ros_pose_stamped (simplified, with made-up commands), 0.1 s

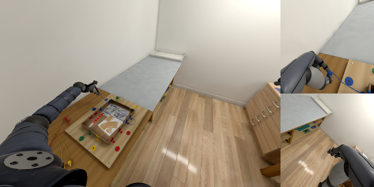R 460 -309 1279, 0 0 -100, 100 0 0, 96, tips 15 -12 123, 21 106 124, 4 106 125, -13 107 122, -28 104 102. L 613 610 898, 26 -17 -95, -79 -60 -10, 3, tips 14 -34 124, 16 -59 125, 7 -45 63, -10 -42 56, -22 -41 51. Base. Head 20 40. Camera 130 29 1443, 72 26 -64, 34 -94 0
right_pose: {position: {x: 0.4601, y: -0.3092, z: 1.2791}, orientation: {x: -0.707, y: -0.707, z: 0.000, w: 0.000}}
right_gripper: {position: 0.0960}
right_thumb: {thumb_x: 0.0149, thumb_y: -0.0120, thumb_z: 0.1231}
right_index: {index_x: 0.0211, index_y: 0.1056, index_z: 0.1242}
right_middle: {middle_x: 0.0039, middle_y: 0.1063, middle_z: 0.1253}
right_ring: {ring_x: -0.0125, ring_y: 0.1067, ring_z: 0.1216}
right_little: {little_x: -0.0282, little_y: 0.1044, little_z: 0.1022}
left_pose: {position: {x: 0.6134, y: 0.6101, z: 0.8982}, orientation: {x: 0.881, y: -0.446, z: 0.156, w: 0.020}}
left_gripper: {position: 0.0032}
left_thumb: {thumb_x: 0.0145, thumb_y: -0.0337, thumb_z: 0.1242}
left_index: {index_x: 0.0157, index_y: -0.0591, index_z: 0.1252}
left_middle: {middle_x: 0.0068, middle_y: -0.0448, middle_z: 0.0630}
left_ring: {ring_x: -0.0104, ring_y: -0.0419, ring_z: 0.0562}
left_little: {little_x: -0.0217, little_y: -0.0413, little_z: 0.0511}
base: {forward: 0.0000, left: 0.0000, turn_left: 0.000}
head: {pan: 0.347, tilt: 0.698}

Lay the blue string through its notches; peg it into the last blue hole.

right_pose: {position: {x: 0.4600, y: -0.3093, z: 1.2791}, orientation: {x: -0.707, y: -0.707, z: 0.000, w: 0.000}}
left_pose: {position: {x: 0.6145, y: 0.6059, z: 0.8970}, orientation: {x: 0.868, y: -0.438, z: 0.224, w: 0.061}}
left_gripper: {position: 0.0000}
left_thumb: {thumb_x: 0.0168, thumb_y: -0.0517, thumb_z: 0.1182}
left_index: {index_x: 0.0184, index_y: -0.0424, index_z: 0.1191}
left_middle: {middle_x: 0.0067, middle_y: -0.0449, middle_z: 0.0631}
left_ring: {ring_x: -0.0104, ring_y: -0.0419, ring_z: 0.0565}
left_little: {little_x: -0.0211, little_y: -0.0409, little_z: 0.0514}
